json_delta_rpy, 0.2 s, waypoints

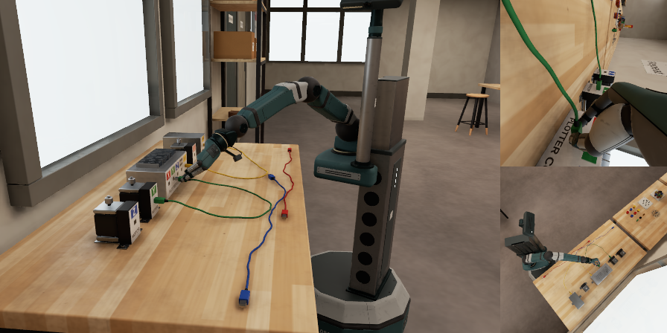R 320 776 51, 68 38 -63, -48 88 1, 4, tips 15 34 124, 16 62 126, 7 45 64. Base. Camera -463 1649 439, 51 -81 -29, -85 -53 1

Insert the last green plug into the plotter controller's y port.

{"arm": {"position": {"x": 6.4, "y": 3.3, "z": -0.2}, "rotation": {"roll": 0.0, "pitch": 0.1, "yaw": 0.1}, "grip": 0.00, "thumb": {"thumb_x": 0.9, "thumb_y": 5.3, "thumb_z": -1.1}, "index": {"index_x": 0.7, "index_y": -5.8, "index_z": -1.4}, "middle": {"middle_x": -0.2, "middle_y": 0.2, "middle_z": -0.7}}}
